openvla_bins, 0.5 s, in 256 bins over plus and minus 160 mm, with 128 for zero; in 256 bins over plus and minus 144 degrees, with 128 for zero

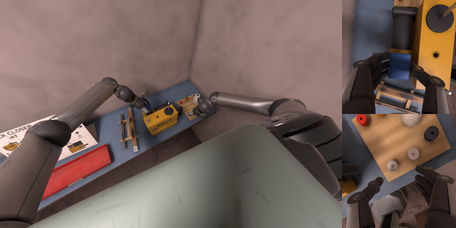R 196 3 906, -3 22 98, 100 -7 4, 72, tips 0 -46 145, 23 44 147, 0 44 147, -23 44 147. L -169 -43 804, 34 28 90, 51 75 -43, 39, tips 0 30 144, 23 -27 146, 0 -27 146, -23 -27 146. Base. Camera 843, 0 -52 -85

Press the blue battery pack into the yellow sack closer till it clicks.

128 128 129 128 128 128 146 128 128 128 128 128 128 128 128 128 128 128 128 128 123 124 128 128 128 49 128 126 126 128 128 129 128 127 129 128 127 129 128 128 128
